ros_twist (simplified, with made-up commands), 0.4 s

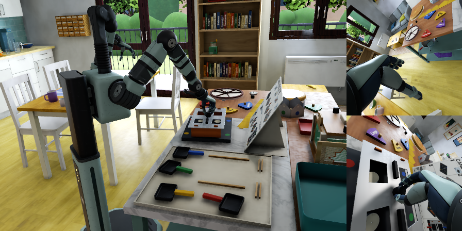R 531 -193 954, -1 1 -100, 100 5 -1, 21, tips 12 22 104, 19 55 105, 5 56 105, -8 34 49. L 345 423 1200, 0 0 -100, -100 0 0, 81, tips 13 10 103, 18 -89 104, 3 -89 105, -11 -90 102. Base. Camera -369 -1379 1518, 46 81 -36, 86 -51 -5

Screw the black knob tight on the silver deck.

right_twist: {linear: {x: 0.003, y: -0.003, z: 0.000}, angular: {x: -0.02, y: -0.01, z: -1.92}}
right_gripper: {position: 0.006}
right_thumb: {thumb_x: 0.000, thumb_y: 0.000, thumb_z: 0.000}
right_index: {index_x: 0.000, index_y: 0.000, index_z: 0.000}
right_middle: {middle_x: 0.000, middle_y: 0.000, middle_z: 0.000}
right_ring: {ring_x: 0.000, ring_y: 0.003, ring_z: -0.003}
left_twist: {linear: {x: 0.000, y: 0.003, z: -0.001}, angular: {x: 0.00, y: 0.00, z: 0.00}}
left_gripper: {position: 0.081}
left_thumb: {thumb_x: 0.000, thumb_y: 0.000, thumb_z: 0.000}
left_index: {index_x: 0.000, index_y: 0.000, index_z: 0.000}
left_middle: {middle_x: 0.000, middle_y: 0.000, middle_z: 0.000}
left_ring: {ring_x: 0.000, ring_y: 0.000, ring_z: 0.000}
cmd_vel: {linear: {x: 0.000, y: 0.000}, angular: {z: 0.000}}
